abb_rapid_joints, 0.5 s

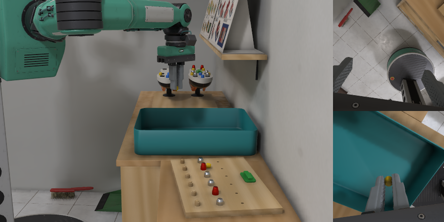R joints 70 103 -70 125 -87 88 110, 359 -521 199, 1 -1 -100, -100 -6 -1, 12. L joints 143 53 -125 94 120 -98 33, 552 371 437, 0 0 -100, 0 -100 0, 110. Torso joints 610. Base. Camera -349 -1545 431, 53 81 -24, 84 -55 0
T_ROB_R: MoveAbsJ [70.3,102.8,-70.3,124.9,-86.8,87.7,109.6], vmax, fine, tool0;
T_ROB_R: g_MoveTo 12.0;
T_ROB_L: MoveAbsJ [142.5,52.7,-125.0,93.5,119.7,-97.9,33.3], vmax, fine, tool0;
T_ROB_L: g_MoveTo 110.0;
Set_torso [609.9];
Set_base [0.0,0.0,0.0];

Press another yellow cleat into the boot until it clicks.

T_ROB_R: MoveAbsJ [70.4,79.6,-64.5,126.3,-89.2,96.9,124.9], vmax, fine, tool0;
T_ROB_R: g_MoveTo 0.3;
T_ROB_L: MoveAbsJ [142.6,52.8,-125.0,93.6,119.7,-97.9,33.4], vmax, fine, tool0;
